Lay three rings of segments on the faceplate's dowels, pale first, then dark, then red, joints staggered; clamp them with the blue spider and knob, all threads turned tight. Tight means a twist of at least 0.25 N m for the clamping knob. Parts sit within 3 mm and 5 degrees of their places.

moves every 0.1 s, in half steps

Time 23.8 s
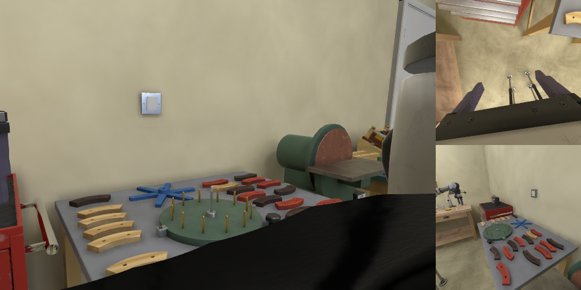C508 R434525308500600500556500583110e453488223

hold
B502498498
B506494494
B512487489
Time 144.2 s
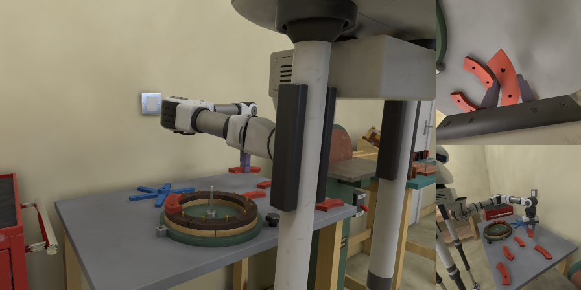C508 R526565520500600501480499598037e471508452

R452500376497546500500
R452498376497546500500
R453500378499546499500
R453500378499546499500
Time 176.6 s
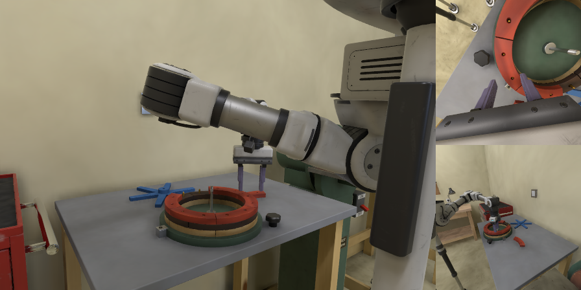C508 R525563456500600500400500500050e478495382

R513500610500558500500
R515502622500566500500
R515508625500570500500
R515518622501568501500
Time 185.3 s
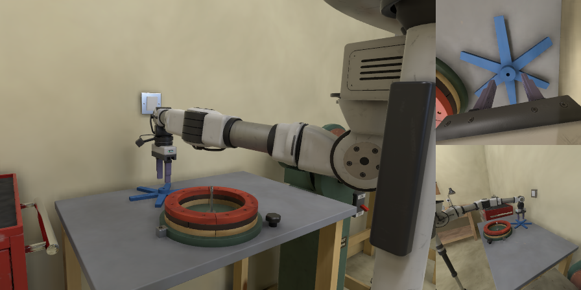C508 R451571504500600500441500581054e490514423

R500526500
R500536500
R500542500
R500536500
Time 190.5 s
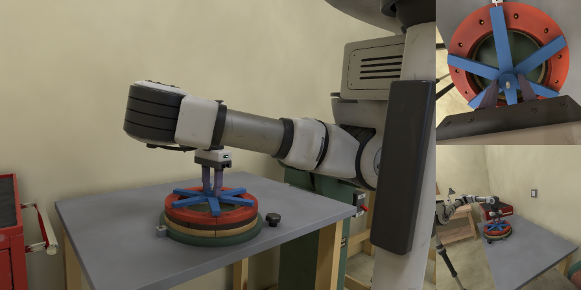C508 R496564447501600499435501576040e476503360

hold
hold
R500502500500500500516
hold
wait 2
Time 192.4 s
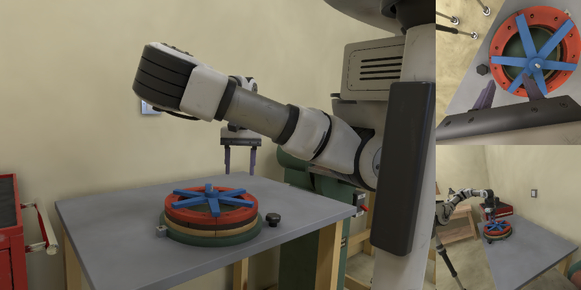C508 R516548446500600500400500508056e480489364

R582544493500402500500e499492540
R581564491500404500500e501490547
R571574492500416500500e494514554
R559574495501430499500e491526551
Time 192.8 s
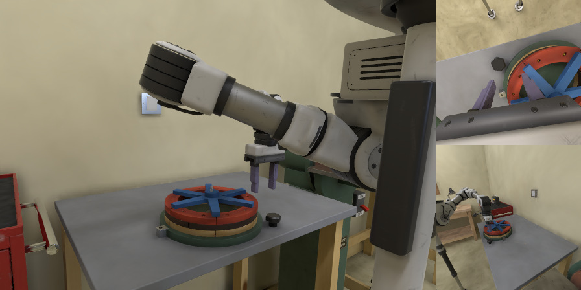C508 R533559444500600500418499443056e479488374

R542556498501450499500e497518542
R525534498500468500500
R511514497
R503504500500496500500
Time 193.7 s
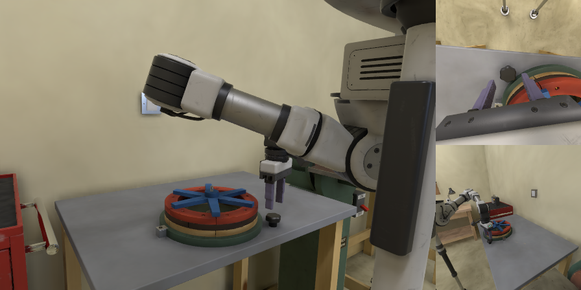C508 R541570443500600500443500418056e479491381

R500500500500470500500e499504499
R500500500500454500500e492526500
R499500501500440500500
R500502503500430500500
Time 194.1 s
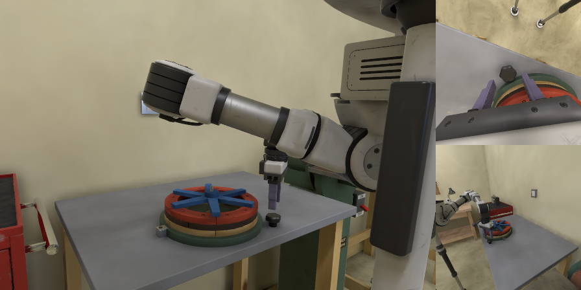C508 R541570443500600500465500406056e478493381

R501512501500434500500e503492506
R501522501500446500500
R500528500500462500500
R500528500500476500500
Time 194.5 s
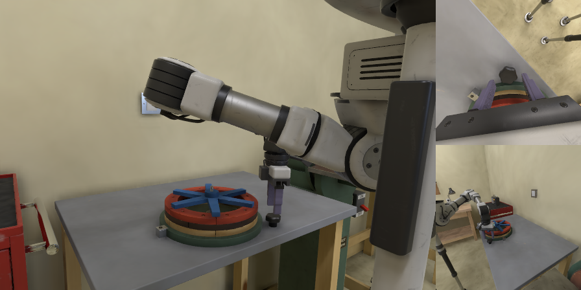C508 R541574443500600500511500401056e479492382

R500526500
R500524500
R500522500500500500500
R500518500
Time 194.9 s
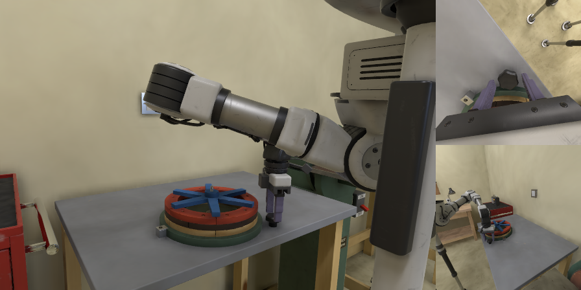C508 R541579443500600500515500401056e478494384

R500510500
R500504500
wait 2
R500500500500500500460
R500500500500500500460
R500500500500500500460
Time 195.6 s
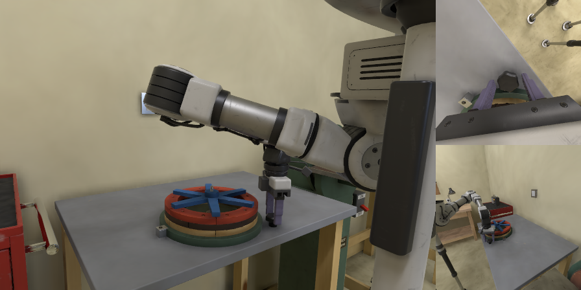C508 R541580443500600500516500401056e478495384

hold
hold
R500500500500500500460
R500498500500500500490
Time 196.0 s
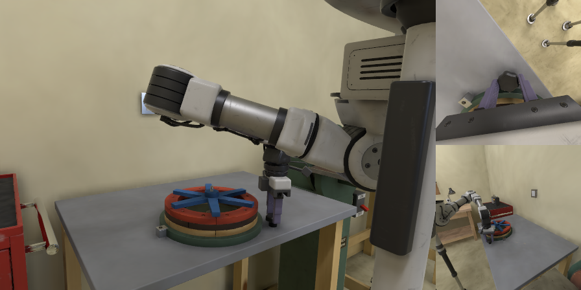C508 R541581443500600500516500401041e478495384

R500488500500500500490
R499472499500500500490
R494446500500496500500
R486424503500492500500
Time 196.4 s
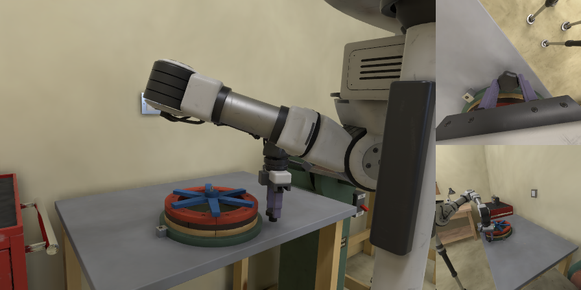C508 R540576443500600500516500401041e479492382

R465412504500482500500e506472449
R443410505500470500500e497502439
R416416506499454499500e497508433
R397428509499442499500e505492434
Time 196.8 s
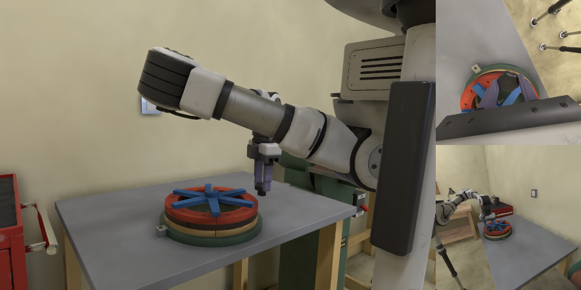C508 R529556444500600500537500407041e479489370

R382450511500434500500e511482442
R381474510499434501500e509486455
R394492509499442501500
R414500506500452503500
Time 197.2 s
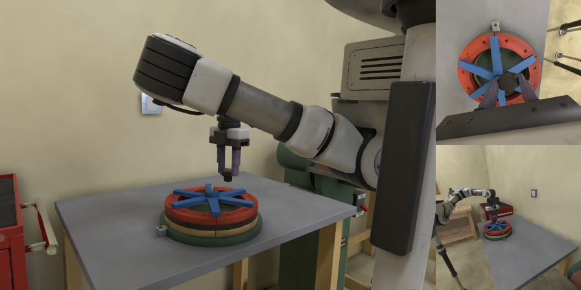C508 R508549446501600500571499430041e481487360

R441506505501468501500
R465510504500480500500
R484510501
hold
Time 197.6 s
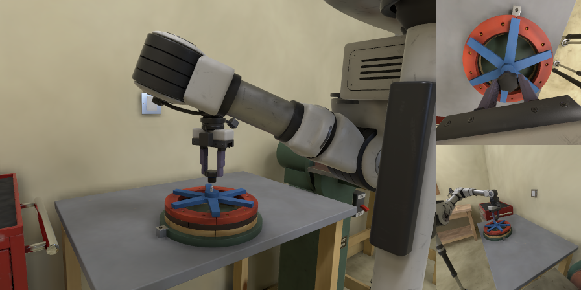C508 R496550447501600500585499447041e481487359

R500500500501500501500
hold
hold
R501506501500496500500
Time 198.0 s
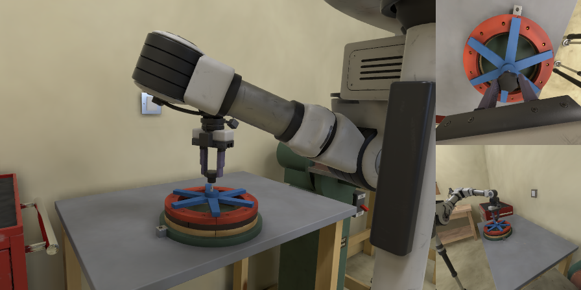C508 R496550447500600500585500447041e481487358

R501510501499494501500
R500512500499494501500
R500510500
R500512500
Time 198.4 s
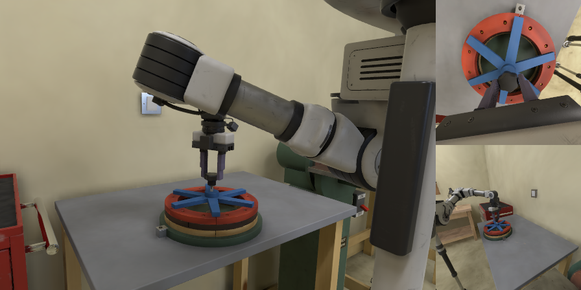C508 R496553447499600500587500450041e481487359

R500514500
R500514500
R500512500
R500508500
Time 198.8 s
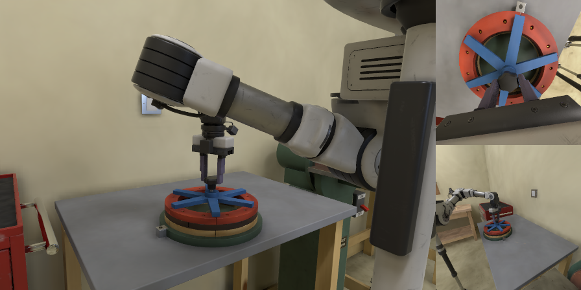C508 R496555447499600500587500450041e480488359

hold
hold
R499502501500530500500
R499502501500564500500
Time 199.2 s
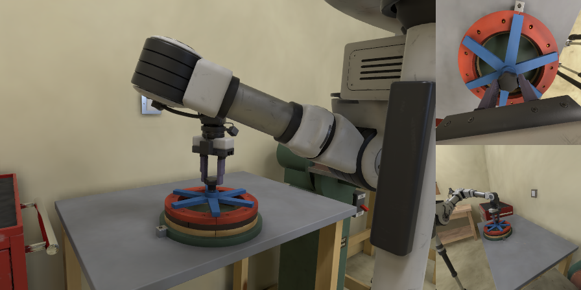C508 R496556447500600500583500444041e480489359

R500502503500592500500e487536501
R500502503500610500500
R500500503499620499500
R500500503499622499500
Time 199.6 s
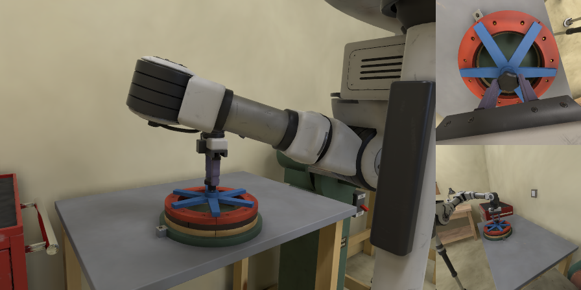C508 R496556447500600500522500403041e478496359

R500500503499622499500
R500500503499622499500e490538507
R500500503499624499500
R501500504500624500500
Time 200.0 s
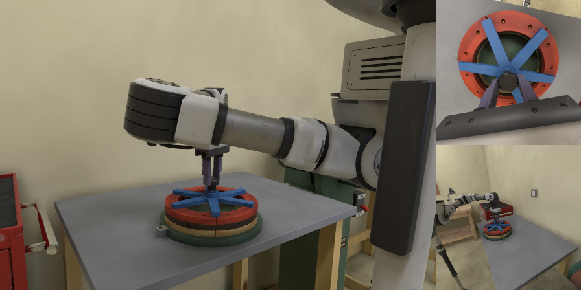C508 R496556447500600500439500421041e476503360

R501500504500622500500
R501500504500622500500
R501500504500622500500
R501500504500622500500e496530510
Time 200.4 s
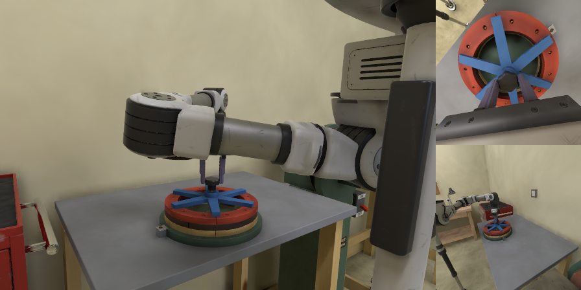C508 R496556447500600500400500497041e475508361

R501500504500622500500
R503500503500624500500e501492504
R503500503500624500500
R503500503500622500500
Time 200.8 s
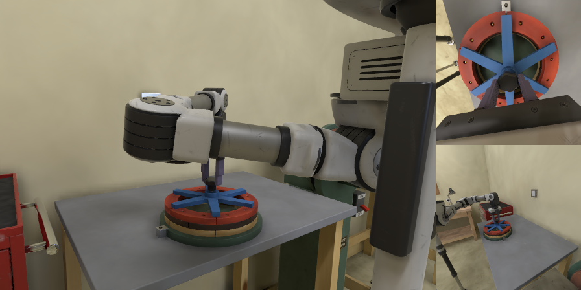C508 R496556447500600500435500576041e475510361

R503500503500622500500e498512507
R503500503500622500500e501484499
R503500503500622500500
R501500501499622499500
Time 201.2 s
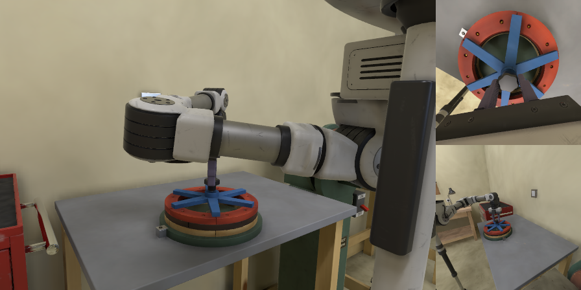C508 R496556447500600500516500599041e475510361

R501500501499624499500e497516503
R501500501500624500500e501488499
R501500501500622500500
R501500501500618500500
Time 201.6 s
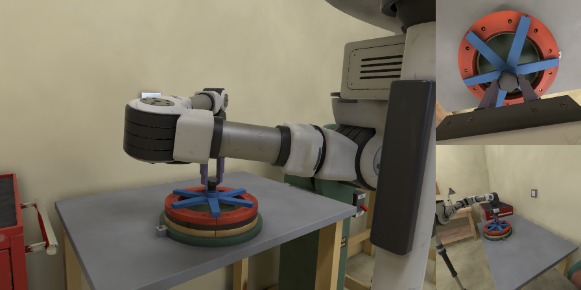C508 R496556447500600500581500559041e475510361

R501500501500604500500
R501498501500582500500
R501498501500546500500
R501498501500516500500
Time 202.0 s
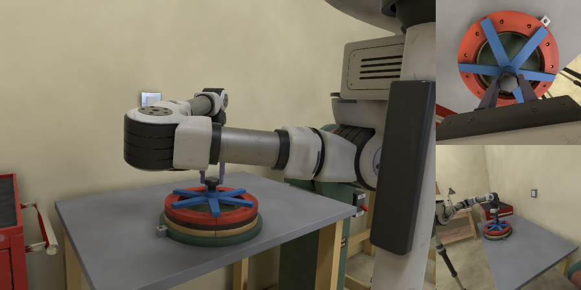C508 R496556447500600500600500493041e474513361

hold
hold
R500500500500500500512
hold
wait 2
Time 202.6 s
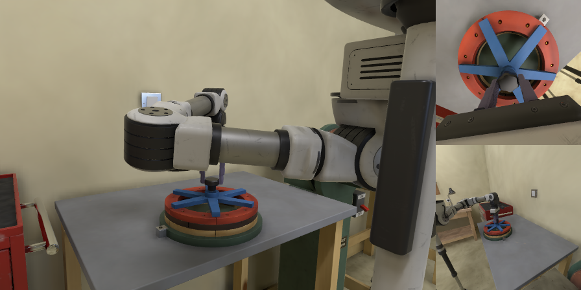C508 R496556447500600500600500492047e474513361

hold
hold
R500498500499488501500
R500498500499468501500
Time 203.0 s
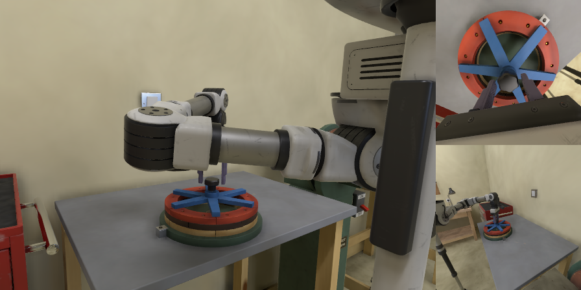C508 R496556447500600500600500495053e474513362

R501498501500438500500
R500500500501408499500
R500500500500388500500
R500500500500380500500
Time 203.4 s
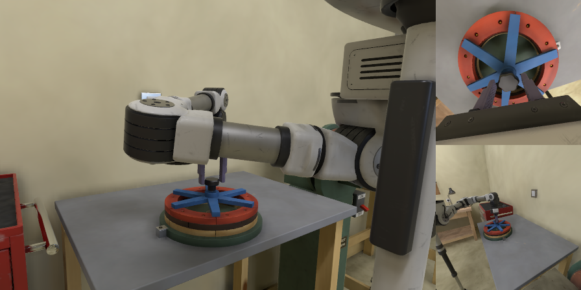C508 R496556447500600500585501553053e475509361

R501500501500380500500
R500500500500380500500
R500500500500378500500
R501498501501378501500
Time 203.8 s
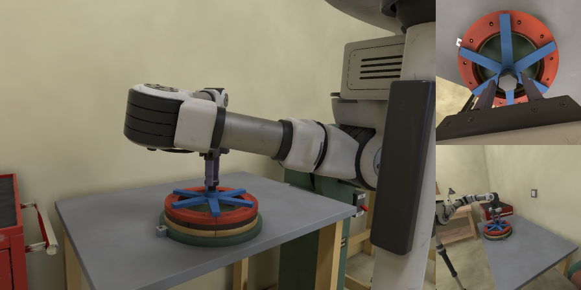C508 R496556447500600499513501599053e476504361

R501498501501380501500e509462497
R500500500500380500500
R500500500500380500500
R500500500500380500500
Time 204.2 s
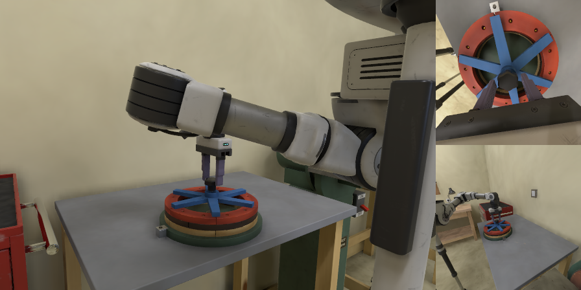C508 R497556448500600499432500573053e478496360

R500500500500378500500
R499500501501378501500e509476497
R499500501501380501500e501496499
R499500501500380500500
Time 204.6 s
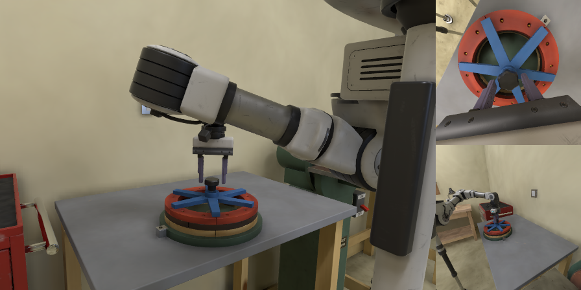C508 R496556448500600499400500494053e479491360

R500500500500378500500e499502499
R499500499501378501500e500502497
R499500499501380501500e500504497
R499500499500380500500e500502500
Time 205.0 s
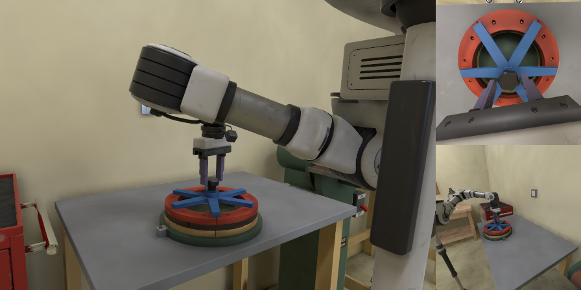C508 R496556448500600500442500419053e479491360

R500500500500380500500
R500500500500380500500e500502500
R500500500500394500500e497508500
R500500500500420500500
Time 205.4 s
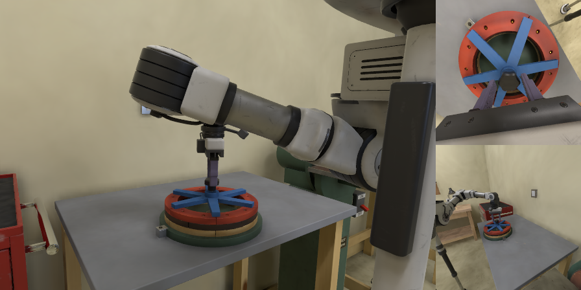C508 R496556448500600500522500402053e479491360

R499500499499452501500
R501500499500480500500
hold
R500500500500500500500
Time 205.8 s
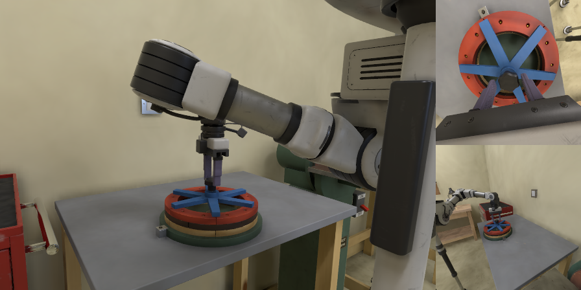C508 R496556447500600500543500410053e480489359

hold
R500500500500500500460
R500500500500500500460
R500500500500500500460
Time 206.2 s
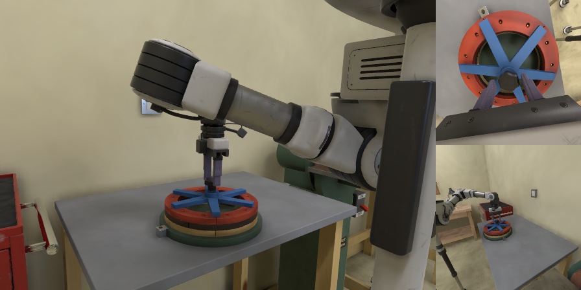C508 R496556447500600500543500410046e480489360

hold
R499500501500500500460
R499500501500500500490
R499500501501512501490
R500500503500532500490
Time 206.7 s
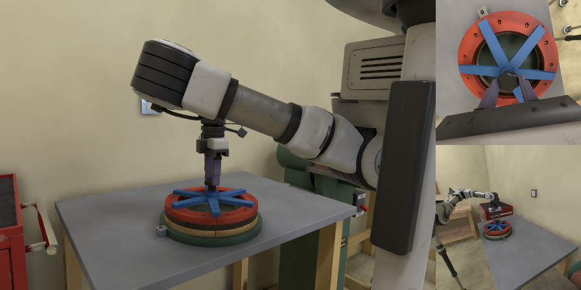C508 R496556447500600499540499408041e480489360

R500500503500562500500
R500500503501592499500e489536500
R499500504501614499500
R499500504500622500500
